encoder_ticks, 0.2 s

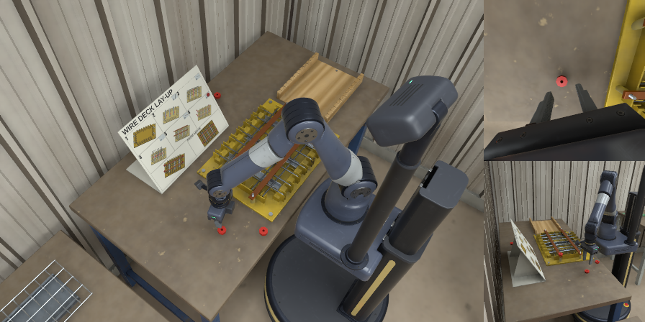R joints -44 39 94 0 47 27, 370 302 933, 0 -1 -100, 31 -95 1, 46. Torso joints 551. Base. Camera -95 801 2220, 35 -46 -81, -80 -61 0
1543,2493,3115,2044,2585,2351,46,551,0,0,2048

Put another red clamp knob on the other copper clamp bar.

1538,2522,3120,2047,2550,2284,46,551,0,0,2048
